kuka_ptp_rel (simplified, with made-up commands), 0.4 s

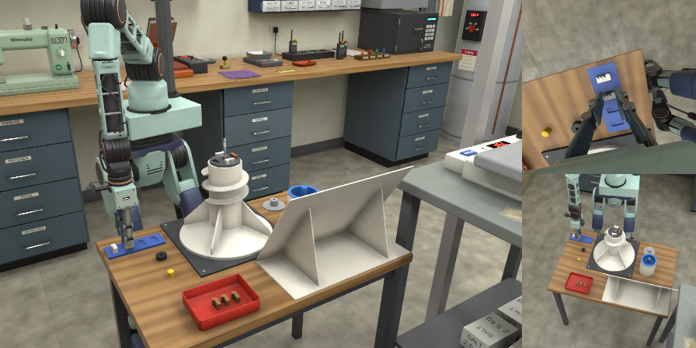R joints 42 53 1 125 -29 2 86, 300 -233 27, 0 -1 -100, -99 14 0, 27. Torso joints 402. Base. Camera 1421 -655 737, -71 58 -40, 63 77 1

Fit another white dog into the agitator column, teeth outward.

PTP_REL {A1 1.27, A2 -4.69, A3 1.87, A4 2.17, A5 0.54, A6 2.87, A7 -0.60}
GRIP(14.9)
